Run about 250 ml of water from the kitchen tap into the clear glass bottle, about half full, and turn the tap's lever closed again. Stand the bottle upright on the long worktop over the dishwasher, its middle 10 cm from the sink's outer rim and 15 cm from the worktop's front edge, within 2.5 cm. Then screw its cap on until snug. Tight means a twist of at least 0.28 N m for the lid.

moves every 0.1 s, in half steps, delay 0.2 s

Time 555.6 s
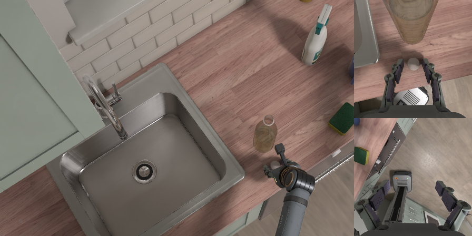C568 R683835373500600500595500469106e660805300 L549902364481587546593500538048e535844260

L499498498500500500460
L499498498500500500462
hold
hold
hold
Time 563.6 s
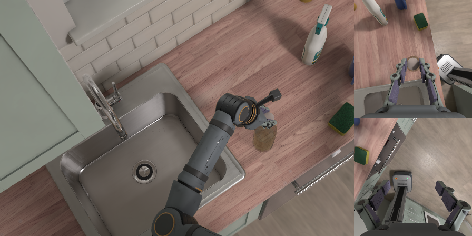C568 R683835373500600500595500469106e660805300 L539847385547586519538500408030e478807299

L501504498501570502500
L503500497501554502500
L501498496501532502500
L501498496
hold
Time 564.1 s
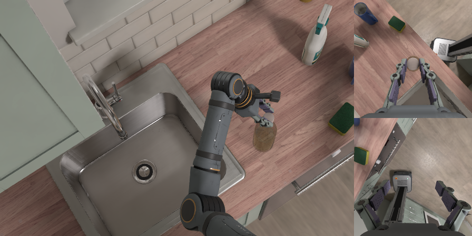C568 R683835374500600500595500469106e660805300 L539847385550586493486500401030e494817311

hold
hold
hold
hold
hold
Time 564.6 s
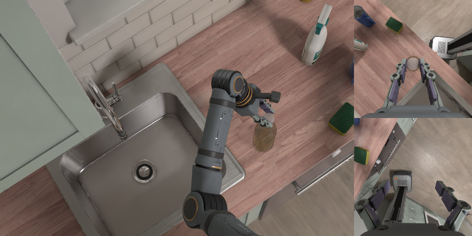C568 R683835373500600500595500469106e660805300 L539847385550586492483501402030e495817312

L501500496
hold
hold
L501498496500500500518
L501498496498498501500
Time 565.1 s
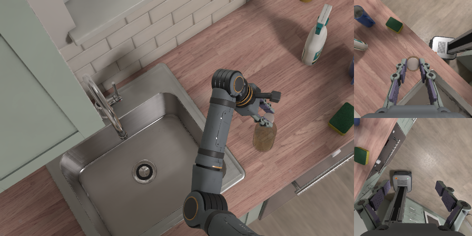C568 R683835373500600500595500469106e660805300 L539847385550586492483501402030e496817312

L503498495498482501500
L501496496500462500500
L500496494501434502500
L498496492501414502500
L500496492500402500500
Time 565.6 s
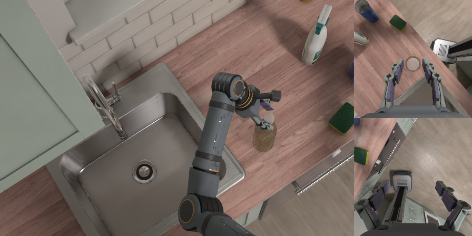C568 R683835374500600500595500469106e660805300 L539847385550587499497500400048e493817310

L504496491501400498500
L506496492501398498500
L507496494501398498500
L507496494501398498500
L505498495499398498500
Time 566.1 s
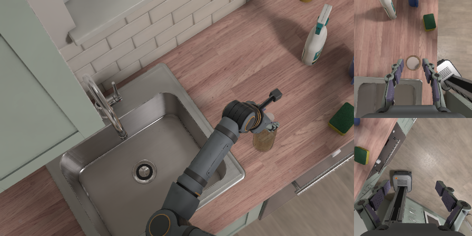C568 R683835373500600500595500469106e660805300 L539847384536587534567500426048e475805297

L503496497500398500500
L503496497500398500500
L505496496500396500500
L505498496500396500500
L507500496498396501500
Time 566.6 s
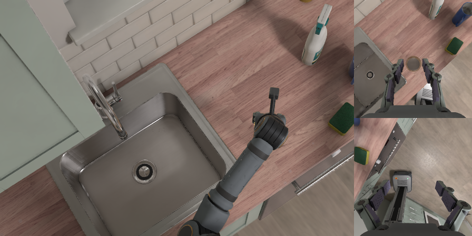C568 R683835373500600500595500469106e660805300 L540847384502586550600500496048e491825294

L509500493498400501500
L507500494498414501500
L505498495499436502500
L501498498499462502500
hold
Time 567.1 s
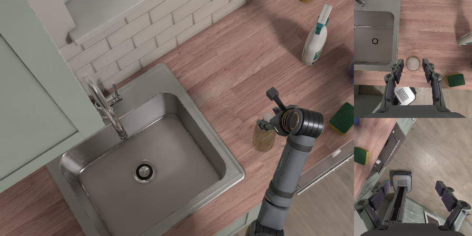C568 R684835373500600500595500469106e660805300 L541847384468587538575499566048e532840297

hold
hold
hold
L501498498500500500460
L501498498500500500460
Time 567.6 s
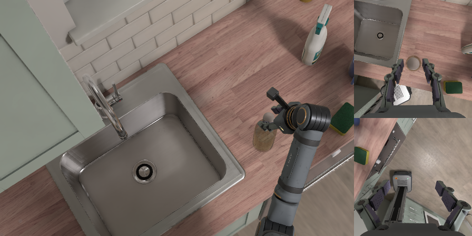C568 R683835373500600500595500469106e660805300 L541847384463587534567500574048e539839299

L499498498500500500460
L499498498500500500461
hold
hold
hold
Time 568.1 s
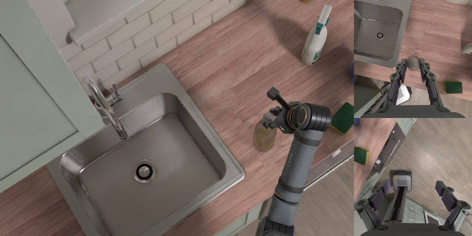C568 R683835373500600500595500469106e660805300 L541847384463587534567500574030e539839299

hold
L497504497500514500500
L497508497500530500500
L497508497500550500500
L495508497500566500500
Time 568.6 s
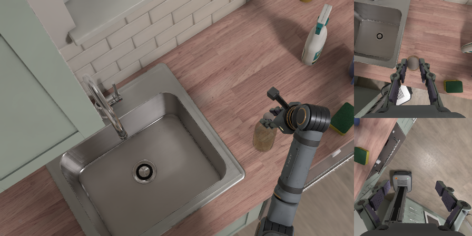C568 R683835373500600500595500469106e660805300 L541847384465587535571500571030e539839299

L493508498500574500500
L493508498499578498500
L496508499500580500500
L496508499498580501500
L495508497498578501500
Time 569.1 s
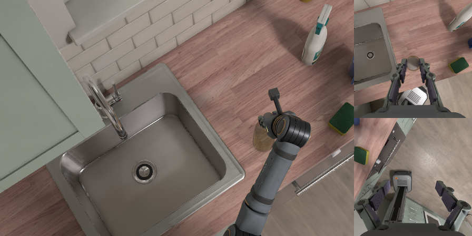C568 R683835373500600500595500469106e660805300 L541847384490586550598500520030e510836294

L495508497498578499500
L496510499498578499500
L496512499498580499500
L496514499498578499500
L494518500498578499500
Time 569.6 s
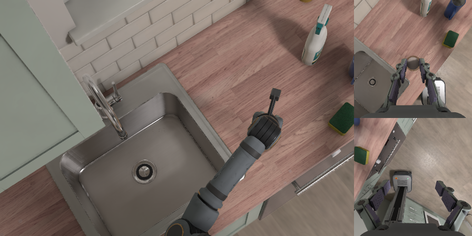C568 R683835373500600500595500469106e660805300 L540847384517586548594501466030e484818294

L494522502498578501500
L494526502498578501500
L494530502498578501500
L497534503498578501500
L497534503499578502500
